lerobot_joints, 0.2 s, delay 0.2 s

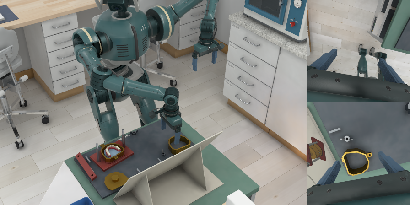R joints 95 16 -106 67 -80 79 -37, 558 -89 94, -1 -1 -100, -100 7 1, 100. L joints -27 131 35 121 122 -73 47, 370 254 237, 0 0 -100, 0 -100 0, 110. Torso joints 416. Base. Camera 1635 -905 1297, -66 45 -61, 57 82 -1
{"right_j1.pos": 94.6, "right_j2.pos": 16.4, "right_j3.pos": -105.9, "right_j4.pos": 67.3, "right_j5.pos": -80.1, "right_j6.pos": 78.9, "right_j7.pos": -36.7, "right_grip.pos": 91, "left_j1.pos": -27.1, "left_j2.pos": 131.0, "left_j3.pos": 34.6, "left_j4.pos": 120.5, "left_j5.pos": 121.9, "left_j6.pos": -73.1, "left_j7.pos": 47.5, "left_grip.pos": 100, "t1.pos": 415.7, "forward.pos": 0.0, "left.pos": 0.0, "turn_left.pos": 0.0}

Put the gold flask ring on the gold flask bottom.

{"right_j1.pos": 90.6, "right_j2.pos": 7.6, "right_j3.pos": -106.0, "right_j4.pos": 55.1, "right_j5.pos": -80.7, "right_j6.pos": 78.0, "right_j7.pos": -38.5, "right_grip.pos": 91, "left_j1.pos": -27.1, "left_j2.pos": 131.0, "left_j3.pos": 34.6, "left_j4.pos": 120.5, "left_j5.pos": 121.9, "left_j6.pos": -73.1, "left_j7.pos": 47.5, "left_grip.pos": 100, "t1.pos": 415.7, "forward.pos": 0.0, "left.pos": -0.2, "turn_left.pos": 0.0}
